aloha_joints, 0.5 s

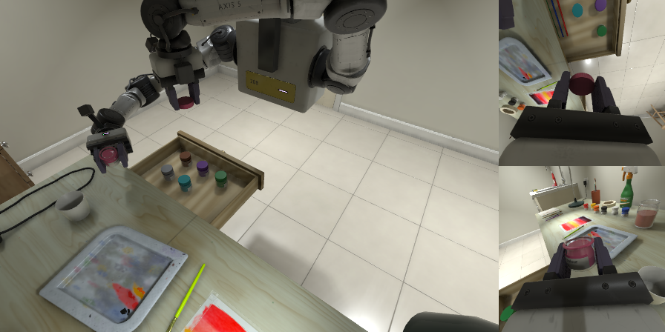R joints 60 38 -56 90 120 -21 128, 659 -96 234, 50 87 1, 87 -50 0, 39. L joints 136 12 -118 87 136 -81 126, 496 18 366, 0 0 -100, -92 40 0, 38. Torso joints 183. Base. Camera 839 443 661, -59 -42 -69, -58 82 0
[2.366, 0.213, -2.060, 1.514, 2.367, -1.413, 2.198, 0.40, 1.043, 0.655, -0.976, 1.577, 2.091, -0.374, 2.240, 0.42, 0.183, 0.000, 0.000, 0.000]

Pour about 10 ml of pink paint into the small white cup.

[2.365, 0.214, -2.060, 1.515, 2.367, -1.413, 2.198, 0.00, 1.323, 0.699, -1.308, 1.323, 1.921, -0.489, 2.545, 0.31, 0.184, 0.000, 0.000, 0.000]
